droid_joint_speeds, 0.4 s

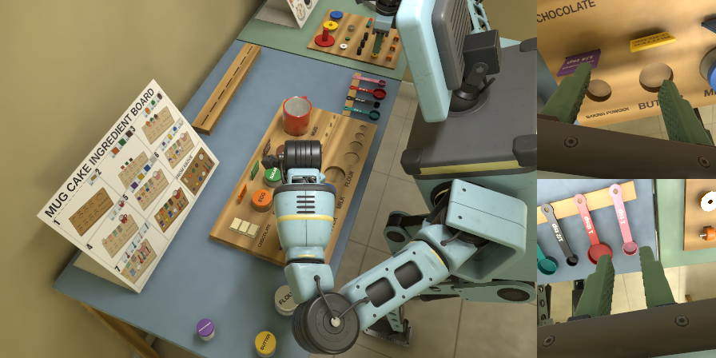R joints 123 79 -62 127 -73 112 -132, 368 -371 144, 1 0 -100, 6 -100 0, 26. L joints 126 59 -75 127 103 -103 40, 405 257 101, -1 0 -100, -47 -88 0, 65. Torso joints 321. Base. Camera 277 747 941, 22 -54 -81, -93 -37 -1

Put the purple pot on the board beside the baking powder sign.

[0.00, 0.00, 0.00, 0.00, 0.00, 0.00, 0.00, 0.77, -0.14, 0.41, 0.07, -0.36, -0.19, -0.06, -1.14, 0.41, 0.000, 0.000, 0.000, 0.000]
